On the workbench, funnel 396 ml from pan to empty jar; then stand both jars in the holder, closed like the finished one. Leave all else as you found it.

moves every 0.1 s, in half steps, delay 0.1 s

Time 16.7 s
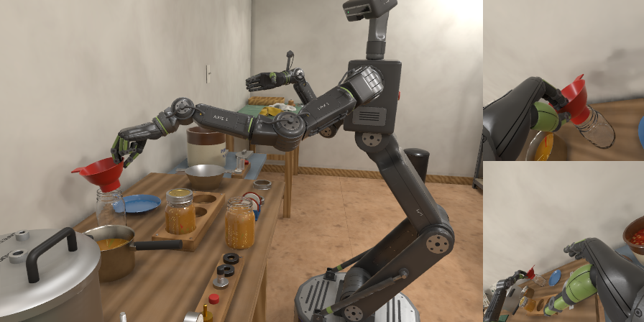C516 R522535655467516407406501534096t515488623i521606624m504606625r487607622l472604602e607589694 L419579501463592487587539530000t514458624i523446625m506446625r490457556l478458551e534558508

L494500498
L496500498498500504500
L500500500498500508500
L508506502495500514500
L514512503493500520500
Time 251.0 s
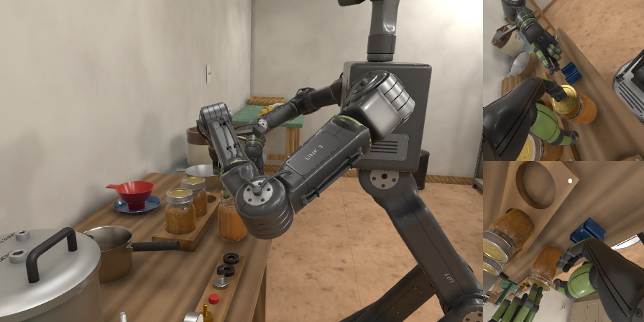C516 R502598521480508402501600509019t515530625i524564626m507563626r490540566l478539559e567550616 L495593485498599490480489403067t515494625i523413625m507413626r490460566l478461560e513571403

R502498500 L504492508
Re496492500 L504498508
L504502506
L502504504m500501500
L502504500
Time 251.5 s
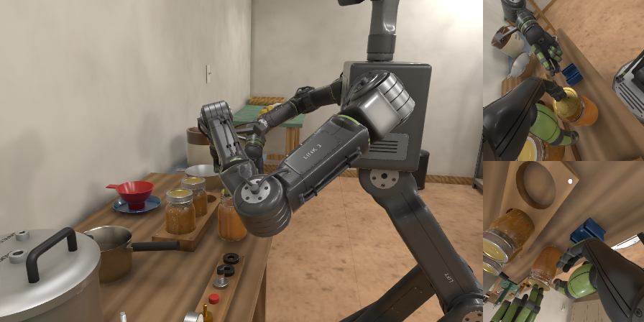C516 R502598521480508402501600509019t515530625i524564626m507563626r490540566l478539559e566549616 L495592487498599490480489403067t515494625i523413625m507412626r490460566l478461560e512571404

L502502498
L502502498
L500502496
L500502492m500499500
L499502488
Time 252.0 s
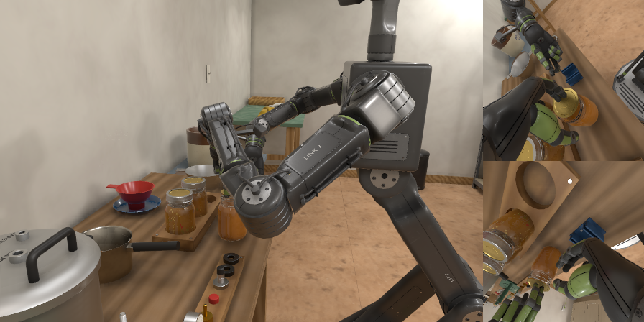C516 R502598521480508402501600509019t515530625i524564626m507563626r490540566l478539559e566549616 L495593487497599490480490402066t515494625i523413625m507413625r490460566l478461560e512571404

L499500488m499499500
L502496492
L502492498
L502490504
L504492508m501500500
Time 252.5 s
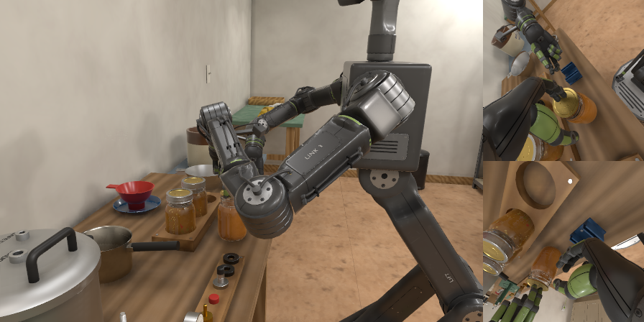C516 R502598521480509402501600509019t515530625i524564626m507563626r490540566l478539559e566549616 L495592485498599490480489403067t515494625i523413625m506412625r490460566l478461560e513571403

L504496508
L502500506
hold
L502500500
hold
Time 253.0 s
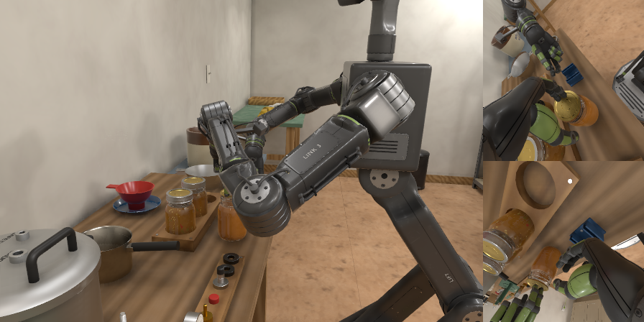C516 R502598521480508402501600509019t515530625i524564626m507563626r490540566l478539559e566549616 L495592487498599490480489403067t515494625i523413625m507412625r490460566l478461560e512571405

hold
hold
hold
hold
L500498496
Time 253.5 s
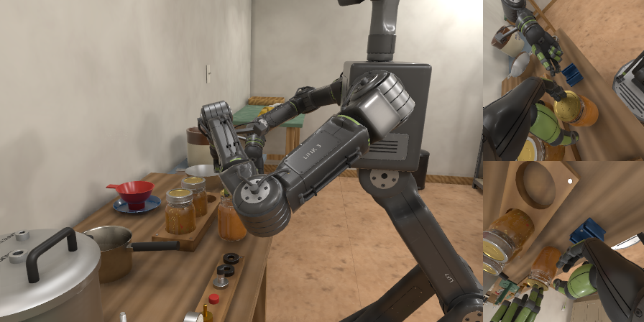C516 R502598521480508402501600509019t515530625i524564626m507563626r490540566l478539559e566549616 L495592487498599490480489403067t515494625i523413625m507412625r490460566l478461560e512571405

hold
hold
hold
L498500498
L494500498
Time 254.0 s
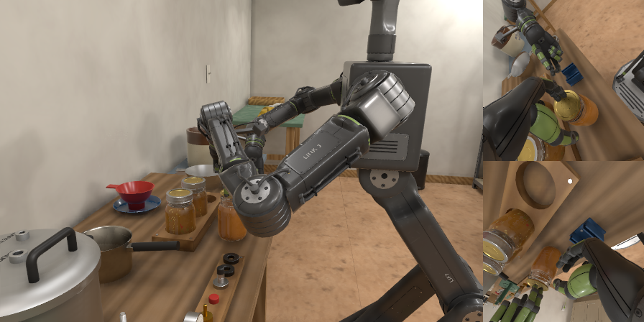C516 R502598521480508402501600509019t515530625i524564626m507563626r490540566l478539559e566549616 L495592486498599490480489403067t515494625i523413625m507412625r490460566l478461560e512571404

L496502498
L500502498
L502504498
L502502498
L502502494
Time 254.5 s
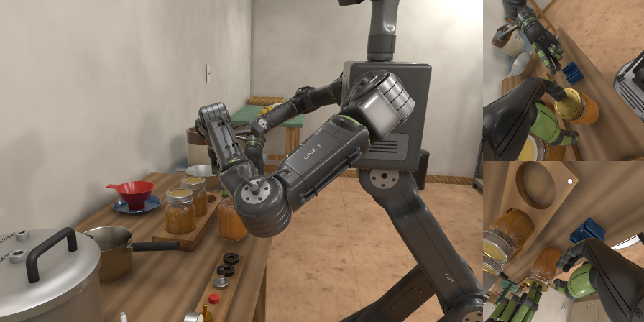C516 R502598521480508402501600509019t515530625i524564626m507563626r490540566l478539559e566549616 L494593486498599490480490402067t515494625i523413625m507413625r490460566l478461560e512571404

L501502490i501500500
L501502488
L503502488m499500501
hold
hold
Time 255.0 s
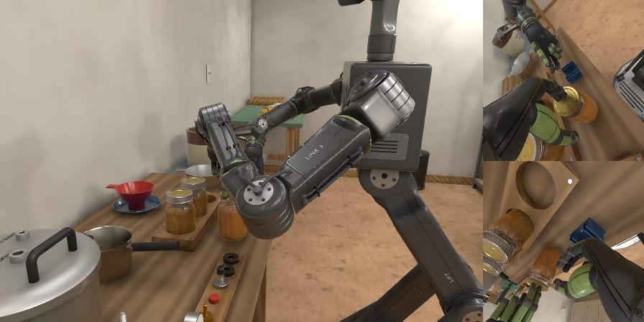C516 R502598521480508402501600509019t515530625i524564626m507563626r490540566l478539559e566549616 L494593484497599490480490402067t515494625i524413625m506412625r490460566l478461560e513571402

Lm500501500
hold
L502500498
L502496498
L502492498i499500500
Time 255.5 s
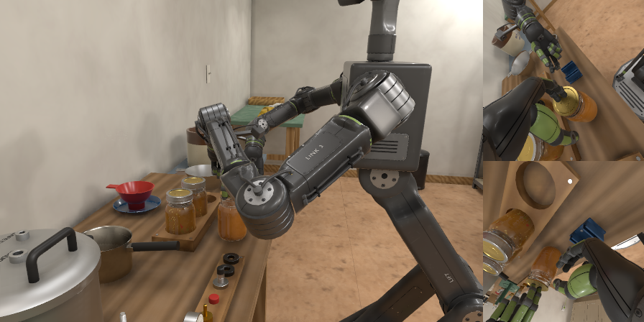C516 R502598521480508402501600509019t515530625i524564626m507563626r490540566l478539559e566549616 L494593484497599490480490402066t515494625i524413625m506413625r490460566l478461560e513571402

L502490504
L502492508m501499500
L503498510
L502500508
L500500504
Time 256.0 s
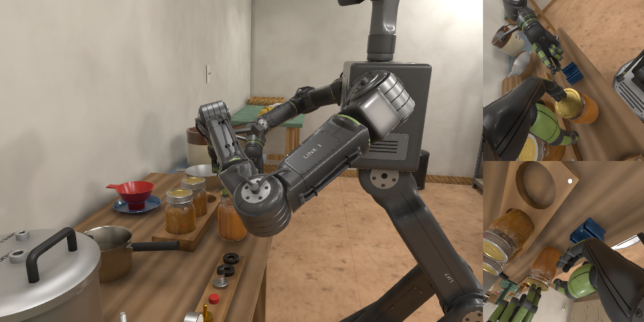C516 R502598521480508402501600509019t515530625i524564626m507563626r490540566l478539559e566549616 L494592486498599490480489403067t515494625i523412625m507412625r490460566l478461560e512571404

hold
hold
hold
L500500502
L498502504
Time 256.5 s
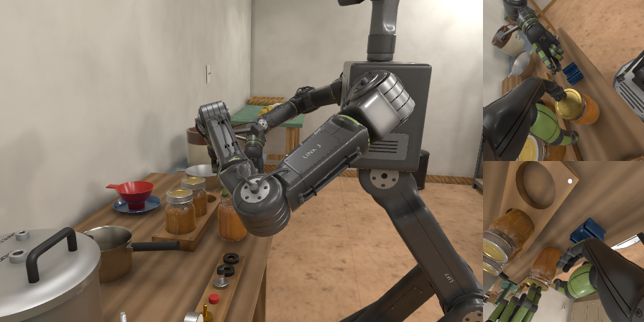C516 R502598521480508402501600509019t515530625i524564626m507563626r490540566l478539559e566549616 L494592486498599490480489403067t515494625i523412625m507412625r490460566l478461560e512571404

L500504504
L502506500
L502504496
L502504494
L502504492i501500500m499500500
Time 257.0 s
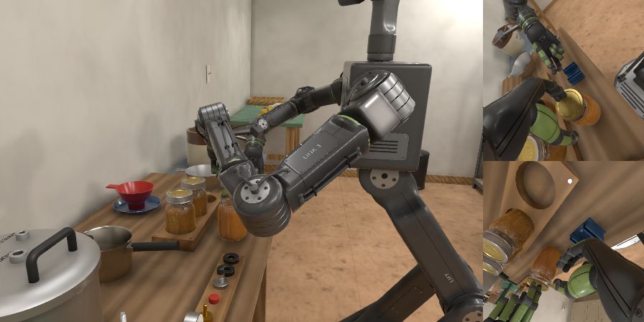C516 R502598521480508402501600509019t515530625i524564626m507563626r490540566l478539559e566549616 L493593487497599490480490402067t515494625i523412625m507413625r490460566l478461560e512571405

L501502490m499500501
L503502490
L503502490i500501500
hold
hold
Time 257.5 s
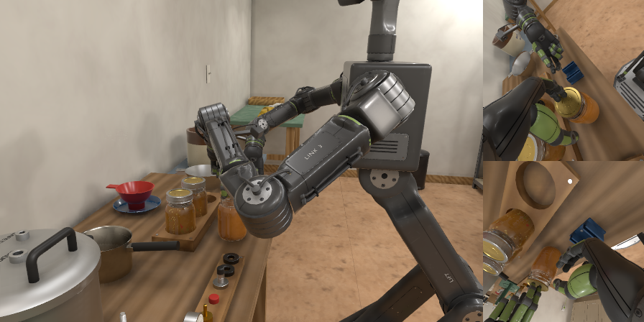C516 R502598521480508402501600509019t515530625i524564626m507563626r490540566l478539559e566549616 L493593486497600490480490402066t515494625i524413625m506413625r490460566l478461560e512571403

Lm501500500
hold
hold
L502498498m501499501
L502494498
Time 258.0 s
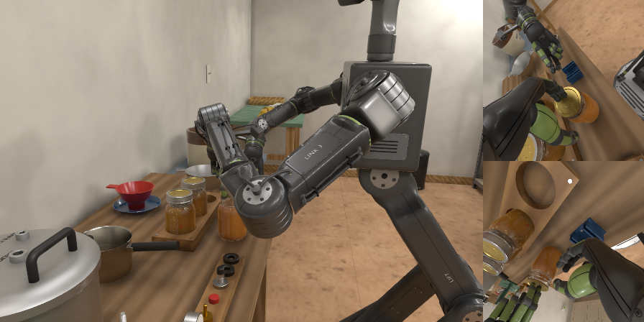C516 R502598521480508402501600509019t515530625i524564626m507563626r490540566l478539559e566549616 L493593485497599490480490402066t515494625i524413625m506413625r490460566l478461560e512571403

hold
hold
Lm499500499
hold
L504498500
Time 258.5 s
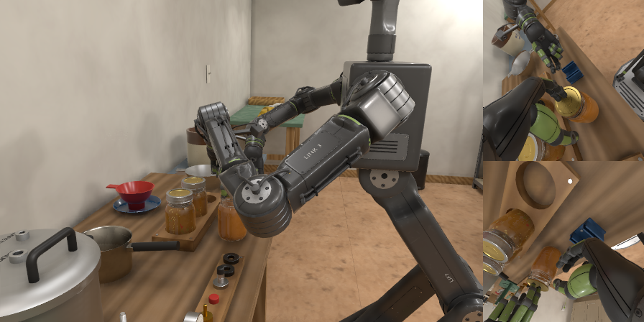C516 R502598521480508402501600509019t515530625i524564626m507563626r490540566l478539559e566549616 L493593485498599490480489403067t515494625i524413625m506412625r490460566l478461560e512571404

L508498508
L513498515
L509500512
L504504504
hold
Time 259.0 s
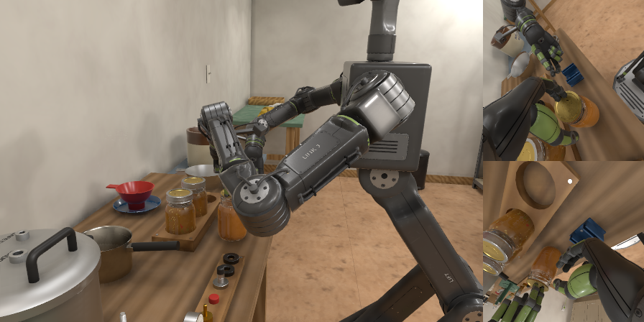C516 R502598521480508402501600509019t515530625i524564626m507563626r490540566l478539559e566549616 L495593488497599490480489403067t515494625i524413625m506412625r490460566l478461560e511571405

L502502498
L502504496i500499500
L502502494
L502502492m501500501
L500502492
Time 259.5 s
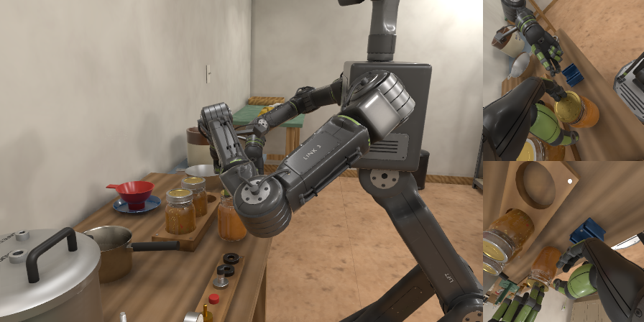C516 R502598521480508402501600509019t515530625i524564626m507563626r490540566l478539559e566549616 L495593488498599490480490402067t515494625i524413625m506412625r490460566l478461560e512571405

L500502492
L502502494
L502500494
Lm499500500
hold
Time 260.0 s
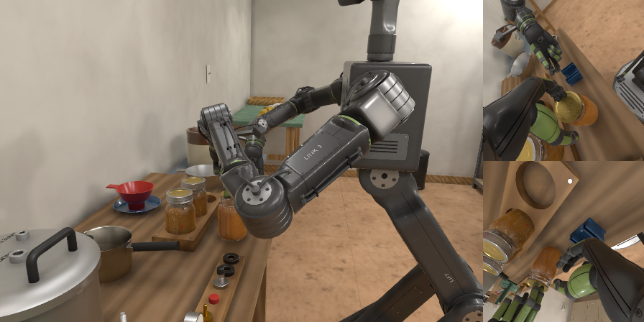C516 R502598521480508402501600509019t515530625i524564626m507563626r490540566l478539559e566549616 L495593486498599490480490402067t515494625i524412625m507412625r490460566l478461560e512571404

hold
hold
L502500500
hold
L500502502
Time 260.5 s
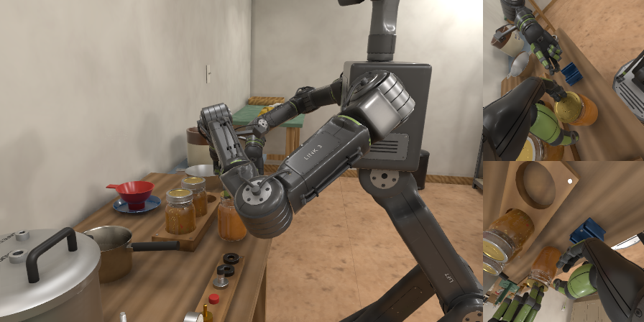C516 R502598521480508402501600509019t515530625i524564626m507563626r490540566l478539559e566549616 L495594486498599490480490403067t515494625i524412625m506413625r490460566l478461560e512571404

hold
hold
L502500500
hold
hold
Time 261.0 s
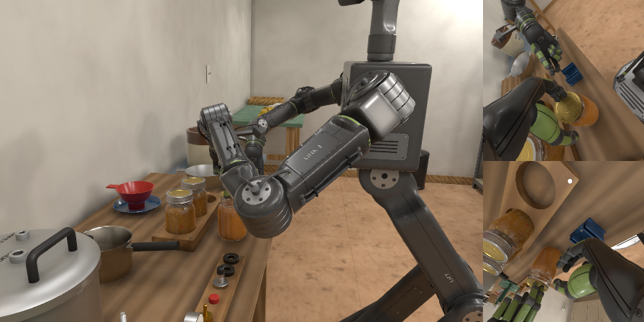C516 R502598521480508402501600509019t515530625i524564626m507563626r490540566l478539559e566549616 L495594487498599490480490402066t515494625i524412625m506413625r490460566l478461560e512571404

Li500501500
R502496500t500495500i500505500m500505500 L502496498m501498500
R505488512502496504500t500483500i500517500m500517500 L502478498m501498501
R507480526504490510500t500472500i499525500m500528500 L498454494
R508482536507478520500t500471499i500529499m500525500 L483440477m500501500
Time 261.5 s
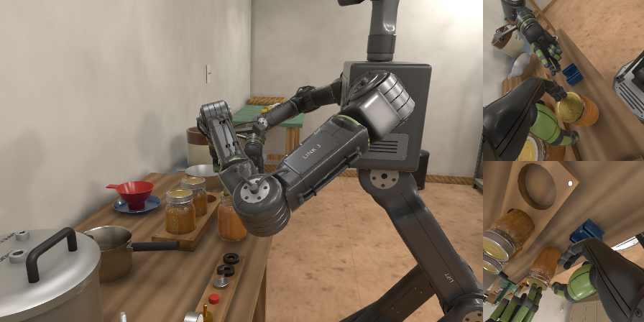C516 R503597523482509402498600510041t515519625i524575626m507575626r490540566l478539559e567548616 L495591487498599490480489403067t515494625i524413625m507412626r490460566l478461560e511571405

R508488538512468529500i500518499m500519499 L466440452
R506492540514462537500i500509499 L444466427
R508492542514458539500t500497500i500503500 L433500409i500499500
R508494544514454541500 L438526413
R510494542512452541500 L448540429
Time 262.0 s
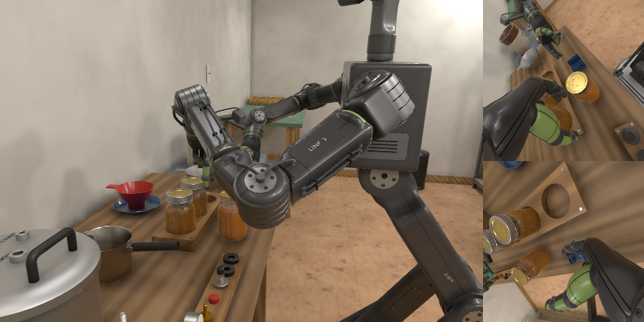C516 R505594535511519402464592514090t515494624i524599625m507599625r490540566l478539559e573546619 L481583470498599490480489403067t515494625i524413625m507413625r490460566l478461560e511563397

R510496544512454539500 L466540452
R510498546512454539500 L479532471
R510500544512452539500 L491516486
R510504542510450538500
R512504541510450538500 L502500500
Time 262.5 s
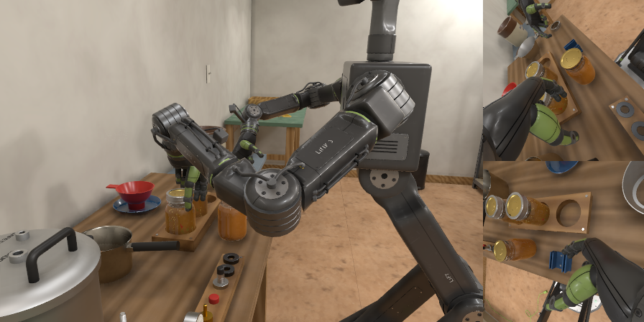C516 R509595547541540418429571499090t515494624i524600625m507599625r490540566l478539559e576545619 L474591460498599490480489403067t515494625i524412625m507413625r490460566l478461560e515564392

R512504541510450538500
R512504541510450538500
R514506539508450538500
R516506539508450538500
R514508541506450538500e506490504
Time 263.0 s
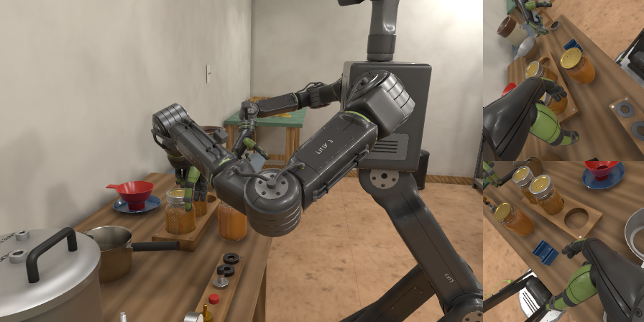C516 R513598560555563445417544467090t515494624i524600625m507599625r490540566l478539559e577545620 L474591461498599489480489403067t515494625i524412625m507413625r490460566l478461560e515564392

R514510541506448538500e502494502
R514510541506448536500
R518510541506448536500
R518510541504448536500 L502498498
R518514541504448534500
